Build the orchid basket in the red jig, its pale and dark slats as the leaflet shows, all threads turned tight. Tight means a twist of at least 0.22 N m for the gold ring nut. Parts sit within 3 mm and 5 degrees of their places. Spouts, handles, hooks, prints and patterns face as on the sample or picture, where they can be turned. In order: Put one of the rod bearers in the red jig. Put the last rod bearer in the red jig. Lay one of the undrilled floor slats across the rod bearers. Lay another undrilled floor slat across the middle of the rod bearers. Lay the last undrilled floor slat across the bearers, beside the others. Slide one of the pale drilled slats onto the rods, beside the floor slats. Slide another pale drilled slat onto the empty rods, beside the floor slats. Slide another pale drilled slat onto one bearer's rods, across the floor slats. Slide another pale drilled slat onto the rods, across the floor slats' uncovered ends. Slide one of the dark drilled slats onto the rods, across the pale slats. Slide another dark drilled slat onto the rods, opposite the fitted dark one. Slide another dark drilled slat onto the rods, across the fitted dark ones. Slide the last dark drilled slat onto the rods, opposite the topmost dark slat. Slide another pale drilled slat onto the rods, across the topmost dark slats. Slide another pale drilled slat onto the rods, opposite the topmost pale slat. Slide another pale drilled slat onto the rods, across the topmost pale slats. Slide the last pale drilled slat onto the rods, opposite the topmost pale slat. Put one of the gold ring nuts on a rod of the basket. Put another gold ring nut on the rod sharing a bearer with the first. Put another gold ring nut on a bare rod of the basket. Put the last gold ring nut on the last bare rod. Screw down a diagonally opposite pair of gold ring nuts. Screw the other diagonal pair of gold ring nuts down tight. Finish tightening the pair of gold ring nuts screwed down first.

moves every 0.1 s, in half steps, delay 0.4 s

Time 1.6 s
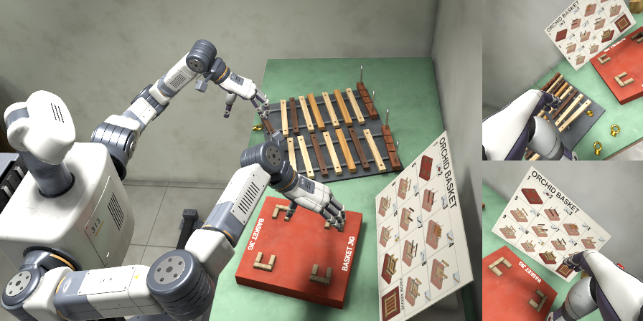C545 R517737436500600500598500482096t515488623i521606624m504606625r487607622l472604602e452692366 L476739536500600500402500518096t515512623i521394624m504394625r487393622l472396602e398745569

hold
R500496500 L500496500
R500488500e500488500 L500488500e500488500
R500474500e500474500 L500474500e500474500
R500462500e500460500 L500462500e500462500
R498452499e500454500 L500452500e502454501
R500444500e499450502 L500444500e503448502
R500444500e499450502 L500444500e503446502
R500454500e500454500 L500454500e500454500
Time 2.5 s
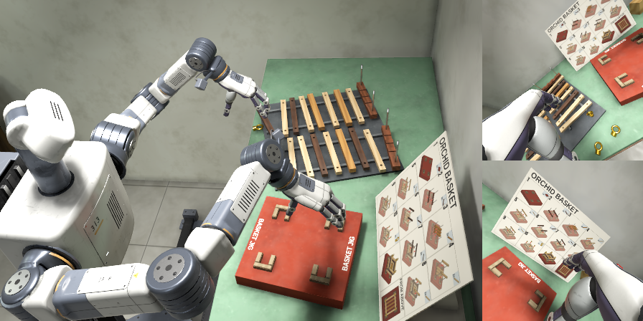C545 R517736436500600500598500482096t515488623i521606624m504606625r487607622l472604602e452690366 L476737536500600500402500518096t515512623i521394624m504394625r487393622l472396602e398742570

R500454500e500454500 L500454500e500454500
R500454500e500454500 L500452500e500454500
R500454500e500454500 L500454500e500454500
R500456500e500456500 L500456500e498456499
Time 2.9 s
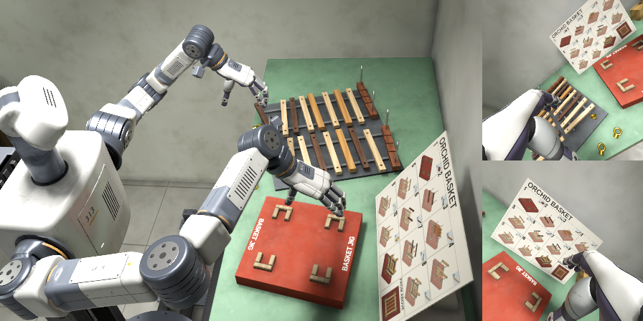C545 R517725436500600500598500482096t515488623i521606624m504606625r487607622l472604602e452680367 L476726536500600500402500518096t515512623i521394624m504394625r487393622l472396602e399732570

R500456500e500454500 L500456500e498454499
R500452500e500452500 L500452500e500452500
R500454500e500452500 L500454500e500454500
R500452500e500452500 L500452500e500454500
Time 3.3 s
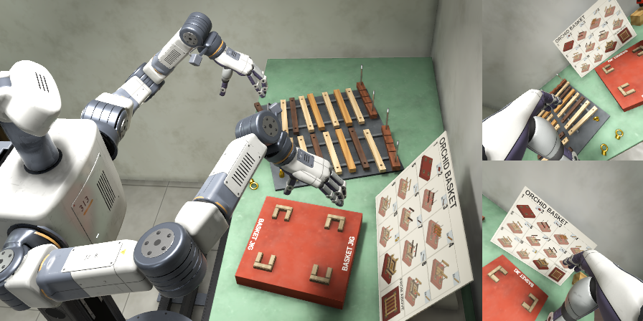C545 R517716436500600500598500482096t515488623i521606624m504606625r487607622l472604602e452671367 L476717536500600500402500518096t515512623i521394624m504394625r487393622l472396602e399723570

R500452500e500452500 L500454500e500452500
R500454500e500454500 L500454500e500454500
R500456500e500456500 L500456500e500456500
R500464500e500460500 L500462500e497460498
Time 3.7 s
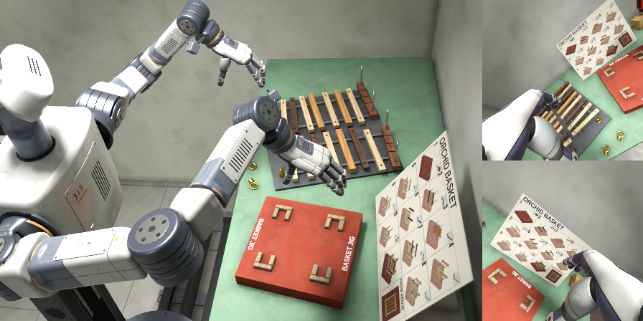C545 R517707436500600500598500482096t515488623i521606624m504606625r487607622l472604602e452662367 L476708536500600500402500518096t515512623i521394624m504394625r487393622l472396602e399714570

R500472500e501466498 L500472500e493468496
Re501480498
hold
hold
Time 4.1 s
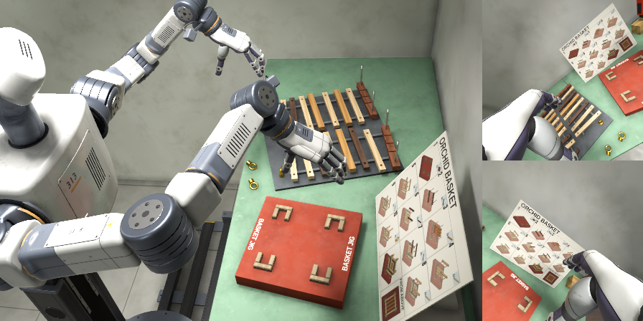C545 R517698436500600500598500482096t515488623i521606624m504606625r487607622l472604602e452653367 L476699536500600500402500518096t515512623i521394624m504394625r487393622l472396602e399705570

hold
hold
hold
B500502499
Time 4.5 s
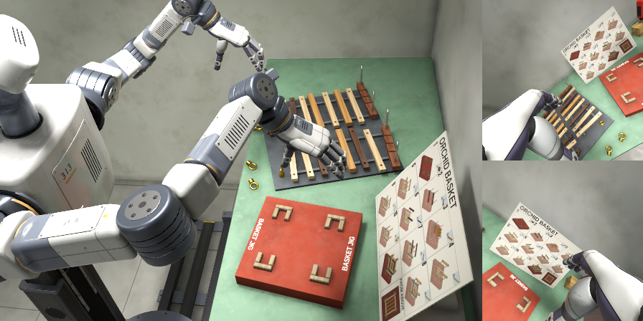C545 R516694436500600500598500482096t515488623i521606624m504606625r487607622l472604602e452648366 L476696536500600500402500518096t515512623i521394624m504394625r487393622l472396602e398701569

B500508495
B500519488
B499531481
B499542475
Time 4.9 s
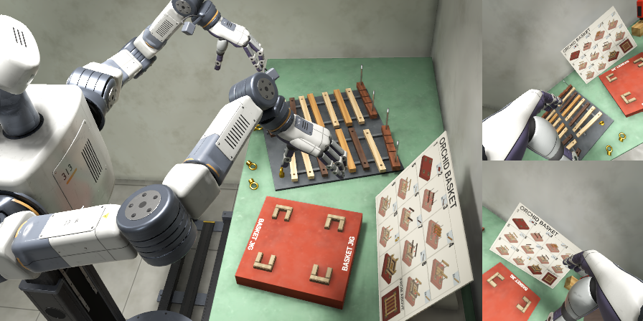C545 R516694436500600500598500482096t515488623i521606624m504606625r487607622l472604602e452648366 L476696536500600500402500518096t515512623i521394624m504394625r487393622l472396602e398701569

B498551469
B496558465
B494563462
B493566459
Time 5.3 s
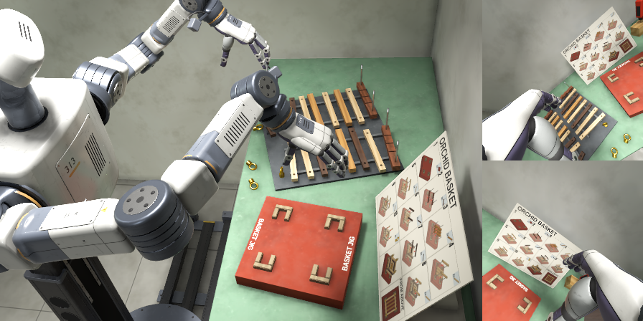C545 R518694438500600501598500478096t515488623i521606624m504606625r487607622l472604602e451648371 L481695540500600501402500522096t515512623i521394624m504394625r487393622l472396602e403701575

B491566458
B488565459
B487561462
B487556465
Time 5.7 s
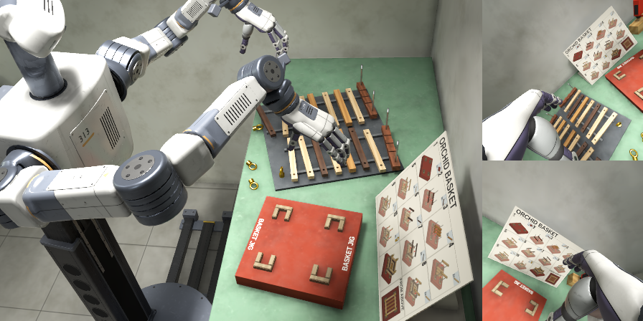C545 R520694448500600500595500468096t515488623i521606624m504606625r487607622l472604602e447648386 L495696553500600500405500532096t515512623i521394624m504394625r487393622l472396602e420701595

B487549469
B488539475
L499498495 B490529481
B494519487
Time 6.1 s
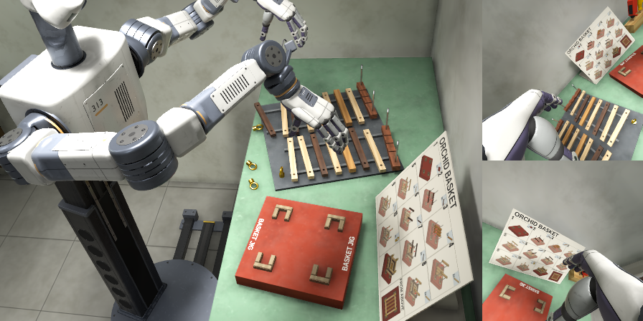C545 R521694458500600500590500457096t515488623i521606624m504606625r487607622l472604602e441648405 L509696565500600500410500543096t515512623i521394624m504394625r487393622l472396602e440701615

B497508494
hold
hold
hold
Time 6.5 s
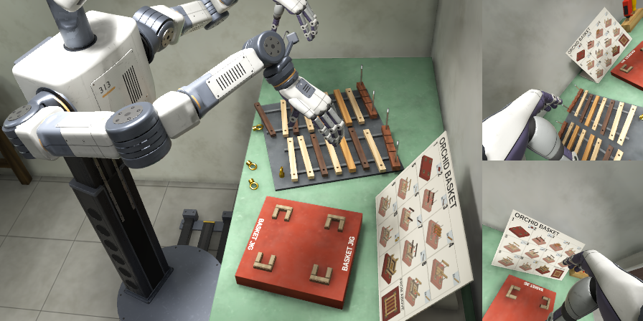C545 R521694464500600500587500451096t515488623i521606624m504606625r487607622l472604602e437648418 L515696572500600500413500549096t515512623i521394624m504394625r487393622l472396602e452701628

hold
hold
hold
hold
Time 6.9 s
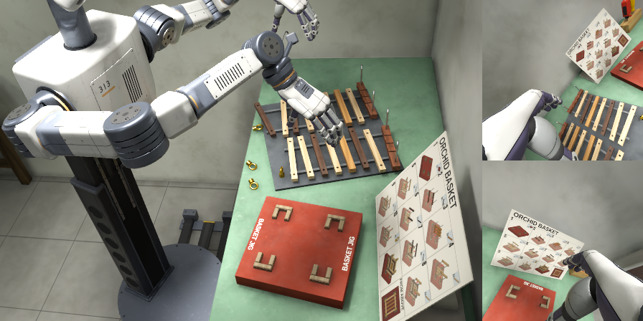C545 R520694463500600500587500450096t515488623i521606624m504606625r487607622l472604602e436648420 L515695571500600500413500550096t515512623i521394624m504394625r487393622l472396602e453701629

hold
hold
Lr500501500
Li501500500m501500500r500518501l500505503
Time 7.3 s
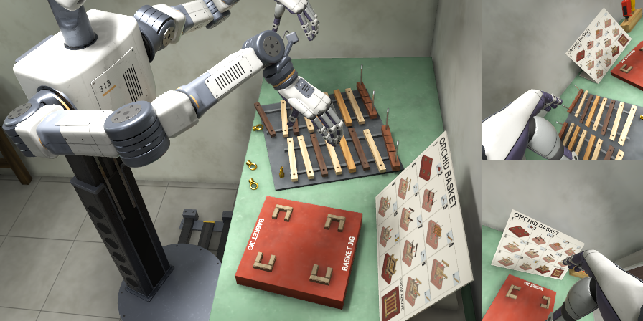C545 R520694464500600500587500450096t515488623i521606624m504606625r487607622l472604602e436648420 L516696572500600500413500550096t515512623i521394624m504394625r487393622l472396602e453701629

Li502500500r501547490l503533506
Li502500500m502500500r502562461l507560489
Lr502544450l507557460
Lr502518457l502529455
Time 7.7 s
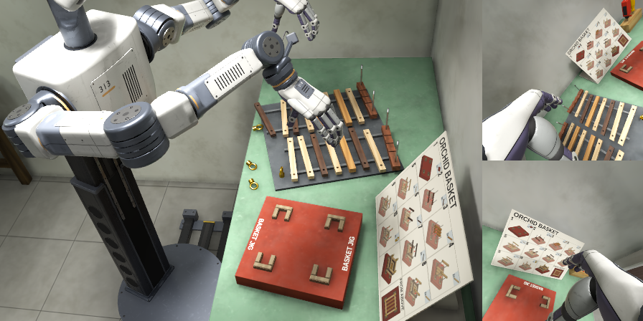C545 R520694464500600500587500450096t515488623i521606624m504606625r487607622l472604602e436648420 L516696571500600500413500550096t515512623i521394624m504394625r487394622l472396602e453701629

hold
Ll500499489
R498500499 L502502501t500496501i501506501m500505500r500500498l501500495
R493500489 L509510505500498500500t500488501i500515501m500512500
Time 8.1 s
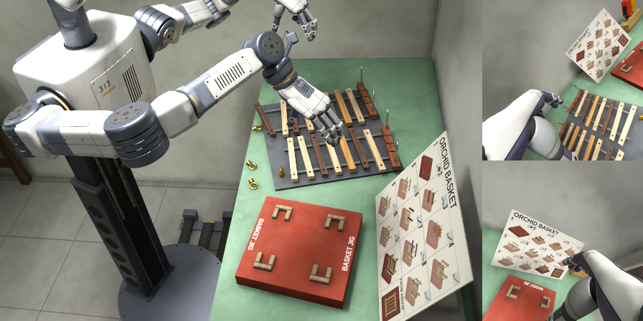C545 R520694464500600500587500450096t515488623i521606624m504606625r487607622l472604602e436648420 L516696572500600500413500550096t515512623i523394624m506394625r489459579l478461580e453701629

R486500473 L517522510i500514501m500512500
R473500450 L531540518500494500500t500487500i500511500m500512500
R462500434 L546558524500490500500t500488500i500511500m500512500
R448500410 L563576534500486500500t500487500i500511500m500512500
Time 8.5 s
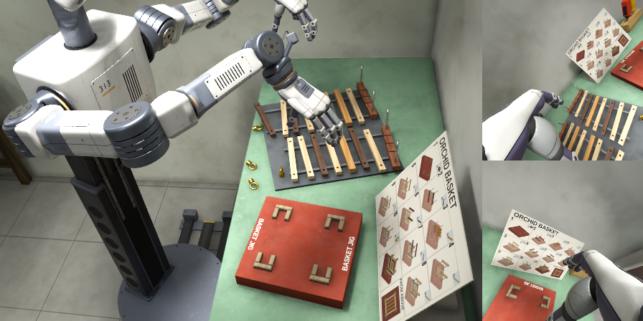C545 R520694464500600500587500450096t515488623i521606624m504606625r487607622l472604602e436648420 L516696572500600500413500550096t515510624i524399625m506397625r490460566l478461560e453701629

R440500396 L575590539500484500500t500487500i500511500m500512500
R434500383 L581598544501480498500t500488500i500512500m500512500
R434500383 L581600544501478498500t500490500i500505500m500511500
R432500382 L582602545501476498500t500498500i500505500m500505500e504502498
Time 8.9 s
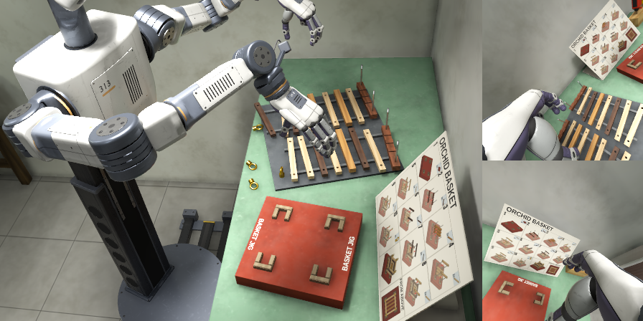C545 R514694454500600500587500450096t515488623i521606624m504606625r487607622l472604602e431648412 L523704576500600500411500545064t515493624i523416626m506413625r490460566l479461559e451704629

R433500385 L582602545501476498500t500498500m500503500
R433500385 L584600546501474498500
R434500383 L584600546501474498500t501489498i500506498m500506498r500500498l500500499
R434500383 L582600545501474498500t500498500i500502500m500502500r500500499l501500500
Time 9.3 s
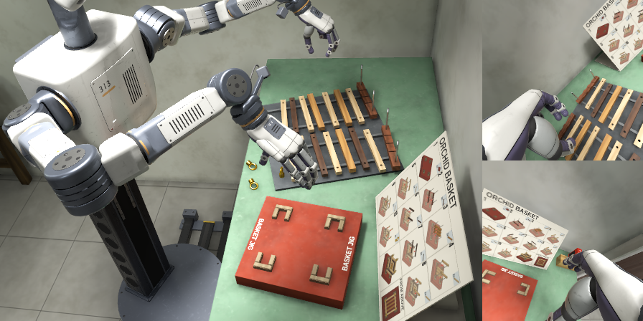C545 R503694434500600500587500450096t515488623i521606624m504606625r487607622l472604602e415649395 L536721583499600500406499535039t515481624i523427626m506426625r490460566l479461559e449707628

R434500383 L581602544501474498500t500490498i500505499m500505499r500500498l500500499
R434500386 L579602543499476497500t499503501i500497501m500497501r500500501l500500501
R438500392 L578606541499476497500
R446500406 L573608538501478498500
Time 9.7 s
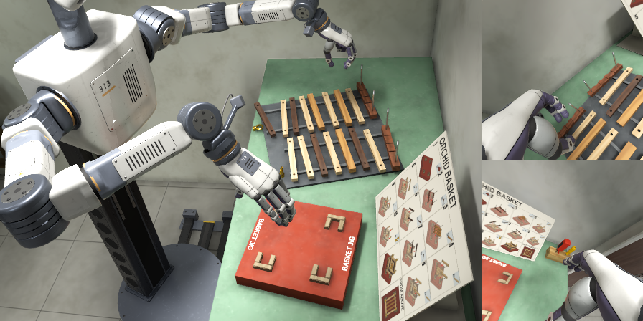C545 R488694409500600500587500450096t515488623i521606624m504606625r487607622l472604602e396653382 L554743593499600500402499517028t516474624i523432625m506432624r490460565l479461559e454707627

R456500421e438508492 L566606534501480498500
R469502443 L552598526501484498500
R480500463 L538584518501488498500
R489500482 L522560510501492498500
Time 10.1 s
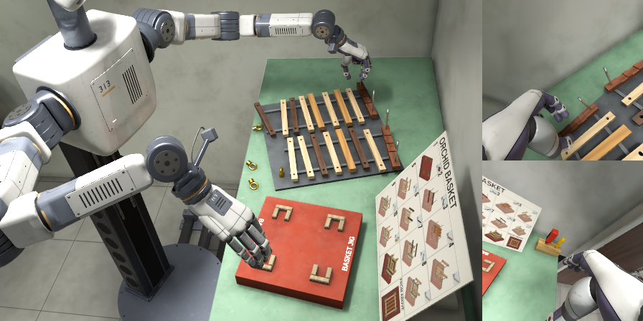C545 R476694387500600500587500450096t515488623i521606624m504606625r487607622l472604602e377657376 L569763601499600500400499501030t515475624i523430626m506430625r490460566l479461560e463711619

L511540504
L504520500501498498500
hold
hold
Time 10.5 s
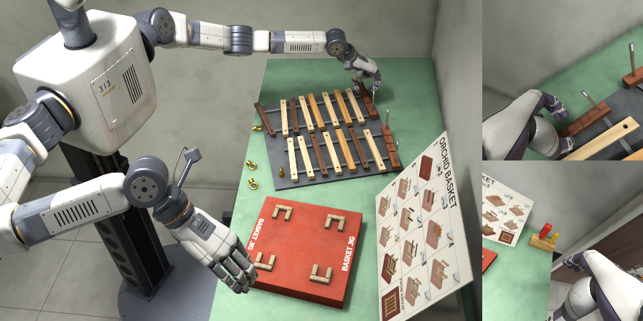C545 R470694378500600500587500450096t515488623i521606624m504606625r487607622l472604602e368659375 L578780606499600500400499492032t515476624i523430626m506429625r490460566l479461560e473718605

L500500500
hold
L502504501
L503514502
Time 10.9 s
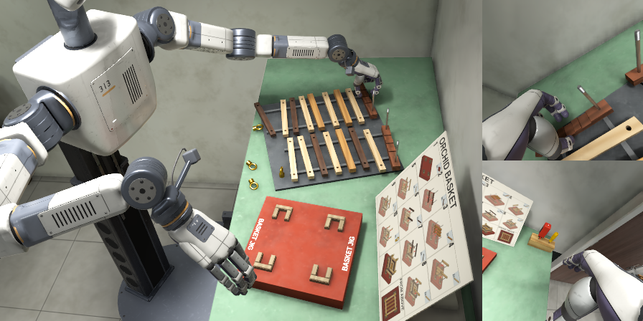C545 R470694377500600500587500450096t515488623i521606624m504606625r487607622l472604602e367659375 L579785606500600500400500490032t515476624i523430626m506429625r490460566l479461560e475719601

L503524502
L503530502
L502530504t500494500i500506500m500505500
L502526501
L500520500i500506500m500505500
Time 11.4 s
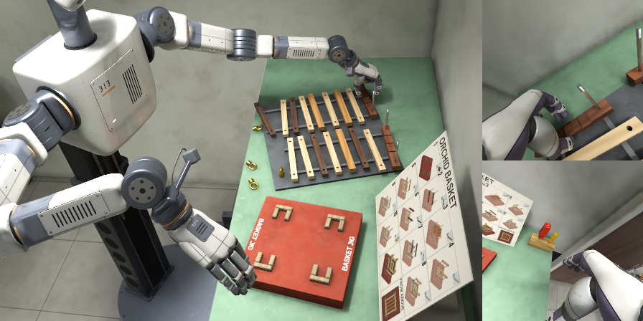C545 R470694377500600500587500450096t515488623i521606624m504606625r487607622l472604602e367659375 L579787607500600500400500490032t515476624i523430626m506429625r490460566l479461560e475719600

L500508500498500499500t500495500i500506500m500505500
Lt500501500i500501500m500505500
Lt500499500i500502500m500501500
Lt501491497i499505498m500503498r500500499l500500499
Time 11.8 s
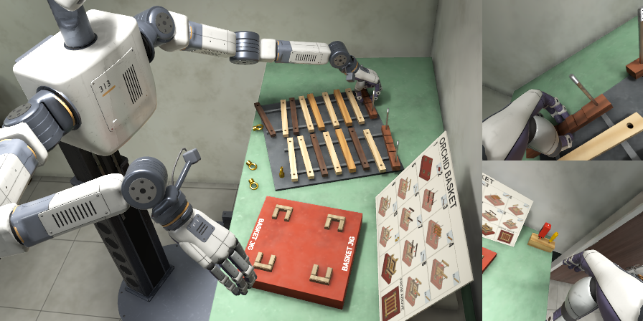C545 R470694377500600500587500450096t515488623i521606624m504606625r487607622l472604602e367659375 L580792607500600500400500490023t515472624i524435626m506434625r490460566l479461560e478720596

L500500500t502482495i499509497m500505497r500500497l500500497
L500486500t503477492i498512496m500509496l501500497
L499470497r500500497
L494452483500502500500r500500497l501499498
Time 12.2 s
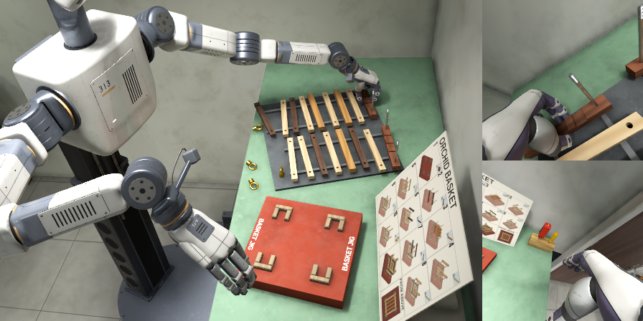C545 R470694377500600500587500450096t515488623i521606624m504606625r487607622l472604602e367659375 L580793607500600499400500490021t515472625i524437626m506436626r490460566l479461560e478720596

L487446462l501500498
L477450431500504500500t502480493m499510496r500500497l500500498
L469460406500506500500r500500497l500500498
L460472385499508502500
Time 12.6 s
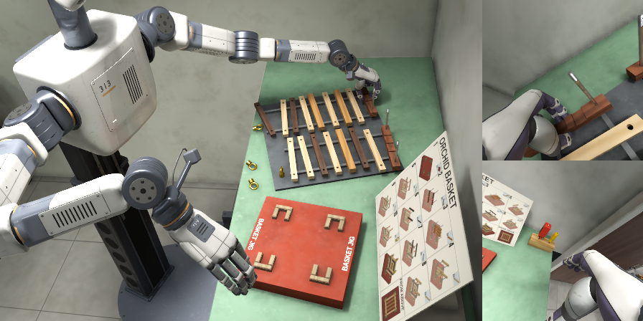C545 R470694377500600500587500450096t515488623i521606624m504606625r487607622l472604602e367659375 L580789607500600500400500490018t515469624i523437626m506436625r490460563l479461557e477720597

L459480375499508502500m500509496r500499497l500499498
L458488369499510502500
L458494369500510500500
L457498371500510500500r499499499l500499499
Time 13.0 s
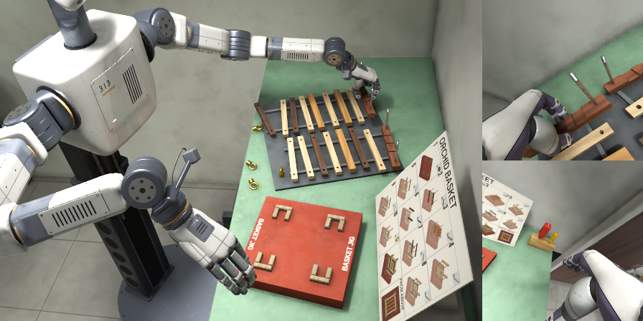C545 R470694377500600500587500450096t515488623i521606624m504606625r487607622l472604602e367659375 L575780592501600500400501494018t515469624i523437626m506437625r490460559l479460554e470721604

L457500371499510502500
L457500371499512502500
L458500369500512500500r500498499l500499499
L458500369500512500500
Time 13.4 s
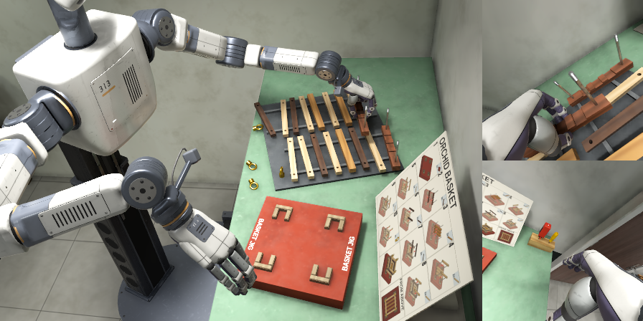C545 R470694377500600500587500450096t515488623i521606624m504606625r487607622l472604602e367659375 L567778567500600500400500500018t515469624i523437626m506437625r490459557l479459552e466726602

L458500369499510502500
L458500369499512502500
L458500369499512502500
L459498372500512500500e511518430
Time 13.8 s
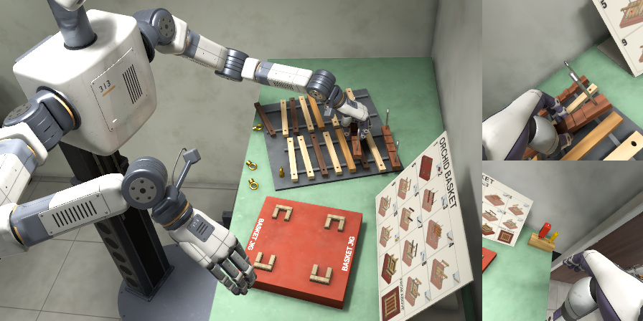C545 R470694377500600500587500450096t515488623i521606624m504606625r487607622l472604602e367659375 L558778542500600500400500507018t515469624i523437626m506437625r490458556l478458551e466733594

L457500371500510500500e509516424
L457500371500510500500e507514421
L455500370499510502500e503512414
L456500368500510500500e503508411
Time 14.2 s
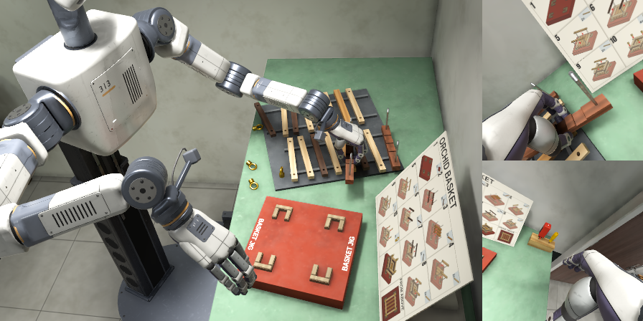C545 R470694377500600500587500450096t515488623i521606624m504606625r487607622l472604602e367659375 L551778520499600500401499514018t515469624i523437626m506437625r490457556l478458551e467738581

L457500371500510500500
L457500371500510500500
L457500371500510500500e512484415
L459500379500508500500e516478421
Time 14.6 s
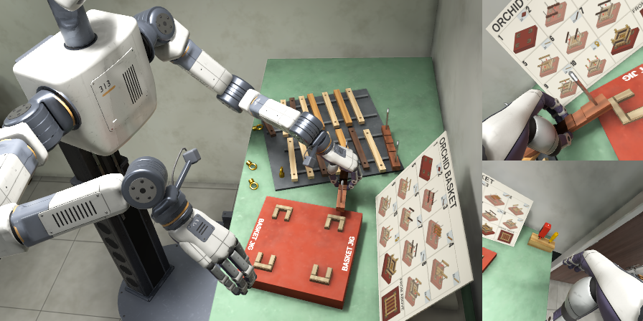C545 R470694377500600500587500450096t515488623i521606624m504606625r487607622l472604602e367659375 L541778492499600500402499521018t515469624i523437626m506437625r490457556l478458551e468741566

L465500389500506500500e508478422
L470504409499506502500e495484428
L475508423e492486438
L482512448
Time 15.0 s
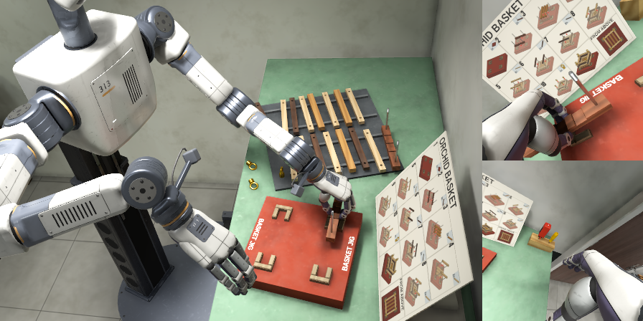C545 R470694377500600500587500450096t515488623i521606624m504606625r487607622l472604602e367659375 L533778467499600500404499528018t515469624i523437626m506437625r490457556l478458551e469741548

L487516467498502499500
L495510485
hold
L500500500500500500500
